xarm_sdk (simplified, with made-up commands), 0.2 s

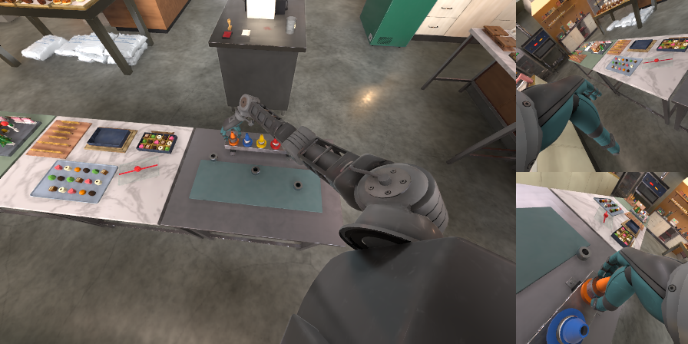R 619 -512 84, 0 0 -100, 80 60 -1, 48, tips 15 15 124, 24 78 125, 7 79 126, -10 40 66. L 553 292 437, 0 0 -100, -100 0 0, 96, tips 15 12 123, 21 -106 124, 4 -106 125, -13 -107 122. Base. Head -60 62. Camera 193 -56 819, 24 -41 -88, -86 -50 0
right.set_servo_cartesian([618.7, -512.5, 84.3, -179.7, 0.0, 127.0])
right.set_gripper_position(428)
right.move_thumb(14.6, 15.1, 124.3)
right.move_index(24.0, 78.4, 125.5)
right.move_middle(6.7, 78.5, 125.6)
right.move_ring(-9.9, 39.9, 65.7)
left.set_servo_cartesian([553.2, 292.2, 437.3, -180.0, 0.0, -90.0])
left.set_gripper_position(850)
left.move_thumb(15.1, 12.0, 123.1)
left.move_index(21.1, -105.7, 124.2)
left.move_middle(4.0, -106.2, 125.3)
left.move_ring(-12.5, -106.9, 121.5)
base.move(0.0, 0.0, 0.0)
head.move(-59.7, 61.9)

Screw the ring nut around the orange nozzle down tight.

right.set_servo_cartesian([617.8, -511.9, 83.7, -179.5, -0.1, 128.2])
right.set_gripper_position(427)
right.move_thumb(14.7, 15.2, 124.3)
right.move_index(24.0, 79.0, 125.6)
right.move_middle(6.8, 78.4, 125.6)
right.move_ring(-9.9, 39.9, 65.8)
left.set_servo_cartesian([552.8, 292.4, 437.3, -180.0, 0.0, -90.0])
base.move(0.1, 0.0, 0.0)
